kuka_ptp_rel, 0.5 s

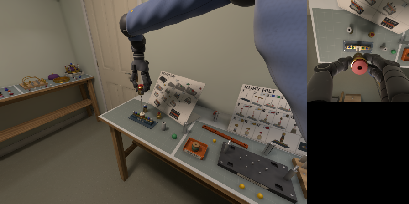R joints 133 0 -125 76 -68 50 -74, 829 103 1087, -1 0 -100, -55 -84 0, 28, tips 0 -26 176, 15 24 178, -15 25 178. Torso joints 520. Base. Head 2 28. Camera 148 1 1364, 88 3 -47, 3 -100 0

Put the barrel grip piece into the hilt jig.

PTP_REL {A1 -0.80, A2 0.52, A3 0.52, A4 1.16, A5 0.53, A6 -1.41, A7 1.08}
GRIP(12.7)
